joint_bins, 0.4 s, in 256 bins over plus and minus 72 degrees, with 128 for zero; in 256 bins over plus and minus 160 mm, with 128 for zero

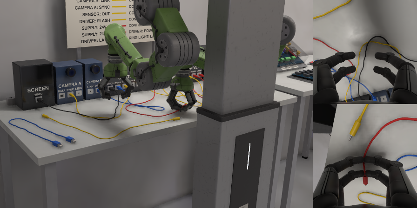R joints -35 -60 68 99 51 -136 61, 258 -74 16, 0 0 -100, 90 43 0, 0, tips 18 -9 131, 18 5 131, -18 8 130, -18 -9 130. L joints -6 -48 87 76 117 151 6, 380 166 75, 0 -1 -100, 45 89 -1, 40, tips 19 28 131, 18 -28 131, -18 -29 131, -18 29 131. Torso joints 721. Base. Camera -959 972 551, 76 -57 -30, -60 -80 2

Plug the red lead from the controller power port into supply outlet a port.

128 123 136 128 133 121 133 0 128 128 128 128 128 128 128 128 128 128 128 128 128 128 128 128 128 128 128 82 128 128 128 128 128 128 128 128 128 128 128 128 128 128 128 128
